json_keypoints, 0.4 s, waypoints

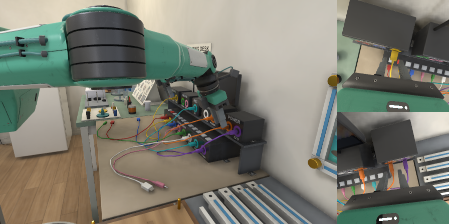R 752 -273 171, 40 -2 -92, -6 -100 -1, 29. L 754 209 168, 39 2 -92, 6 -100 0, 34. Camera 360 -805 400, 34 89 -29, 94 -35 1
{"right": {"points": [704.2, -270.4, 280.6, 753.8, -248.4, 170.9, 750.9, -297.0, 170.6]}, "left": {"points": [707.2, 206.5, 278.1, 755.7, 182.6, 167.7, 752.4, 236.2, 167.7]}}

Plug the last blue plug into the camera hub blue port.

{"right": {"points": [563.3, -259.3, 241.7, 618.7, -263.0, 132.5, 594.1, -305.0, 132.3]}, "left": {"points": [642.0, 220.4, 245.6, 697.3, 222.0, 135.8, 669.4, 268.0, 135.6]}}
